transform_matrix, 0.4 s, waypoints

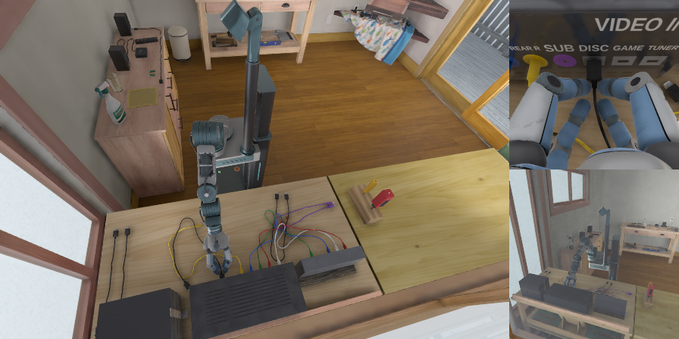R 195 735 63, 2 75 -66, 69 -49 -54, 19, tips 0 -19 157, 20 0 157, 0 19 157, -20 0 157. Base. Camera 180 956 1083, -20 -54 -82, -96 26 7
matrix: 0.725 0.688 0.025 0.195 0.438 -0.488 0.755 0.735 0.532 -0.537 -0.655 0.063; gripper: 0.019; thumb: 0.000 -0.019 0.157; index: 0.020 0.000 0.157; middle: 0.000 0.019 0.157; ring: -0.020 0.000 0.157
base: 0.000 0.000 0.000

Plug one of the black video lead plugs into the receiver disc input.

matrix: 0.725 0.688 0.025 0.194 0.437 -0.489 0.755 0.744 0.532 -0.537 -0.655 0.065; gripper: 0.000; thumb: 0.000 -0.007 0.151; index: 0.001 0.000 0.148; middle: 0.000 0.001 0.149; ring: -0.002 0.000 0.149
